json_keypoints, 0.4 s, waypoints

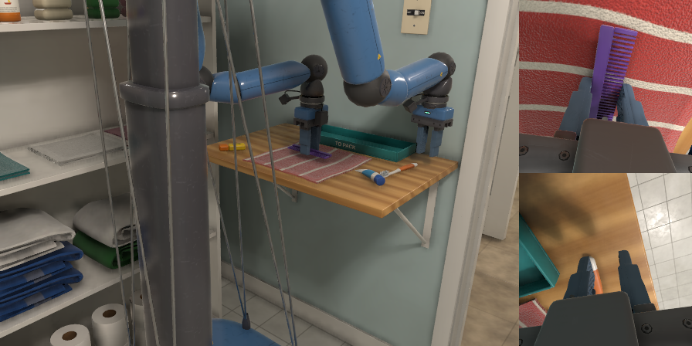R 561 -251 50, 0 0 -100, -15 -99 0, 30. L 388 18 35, 0 0 -100, -100 4 0, 31. Base. Camera -678 -745 447, 70 62 -35, 67 -74 1
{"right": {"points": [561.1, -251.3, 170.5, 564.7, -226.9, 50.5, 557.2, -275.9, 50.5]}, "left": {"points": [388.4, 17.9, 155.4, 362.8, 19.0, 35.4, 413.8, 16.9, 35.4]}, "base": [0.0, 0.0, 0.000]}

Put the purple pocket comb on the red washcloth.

{"right": {"points": [510.8, -229.8, 195.3, 514.6, -205.4, 75.3, 507.2, -254.4, 75.3]}, "left": {"points": [387.5, 18.0, 155.0, 364.9, 18.8, 35.0, 410.0, 17.1, 35.0]}}
